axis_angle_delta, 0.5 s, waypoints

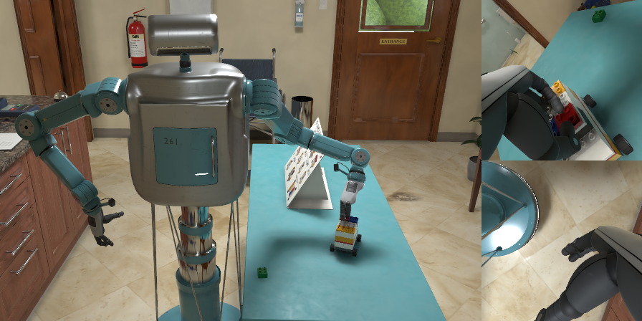R -3 -303 766, -73 41 -55, 45 -33 -83, 96, tips 15 -12 123, 21 106 124, 4 106 125. L -9 543 827, 0 0 -100, -94 35 0, 8, tips 18 -30 107, 19 -62 108, 7 -45 63. Base. Camera 1492 240 1707, -91 -4 -40, -5 100 0

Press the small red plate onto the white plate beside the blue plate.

right position: 0.0 0.1 0.1; rotation: -0.78 0.51 -0.37 0.2; thumb: 0.0 0.0 0.0; index: 0.0 0.0 0.0; middle: 0.0 0.0 0.0
left position: 0.0 0.2 -1.8; rotation: 0.00 1.00 -0.02 0.1; gripper: 0.0; thumb: 0.0 -0.9 -0.4; index: 0.1 1.0 -0.5; middle: 0.0 0.0 0.0
base: 0.0 0.0 0.0
